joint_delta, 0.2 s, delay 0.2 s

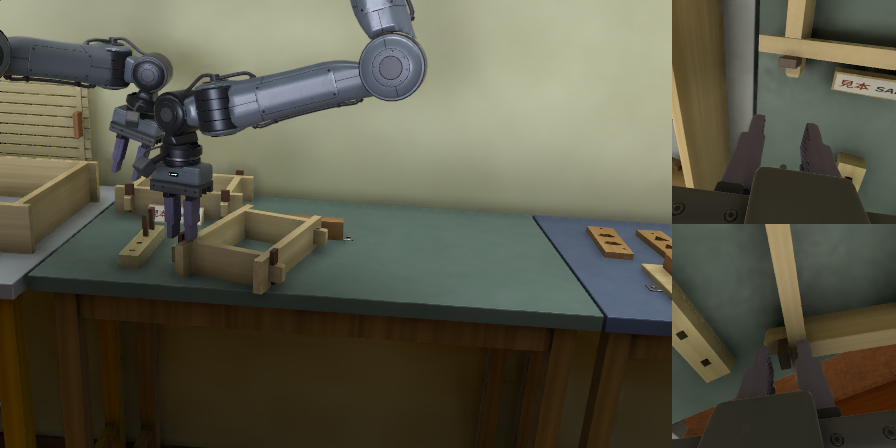R joints -6 26 -84 106 16 -79 83, 57 -26 73, 0 0 -100, -25 -97 0, 24. L joints -8 12 -27 101 -55 -99 80, 281 155 114, 1 28 -96, -5 -96 -28, 34. Torso joints 675. Base. Camera -1070 -367 484, 95 6 -31, 9 -99 6

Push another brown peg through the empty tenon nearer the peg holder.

R508495499519498475492500 L506507509500499507494500 B500500500
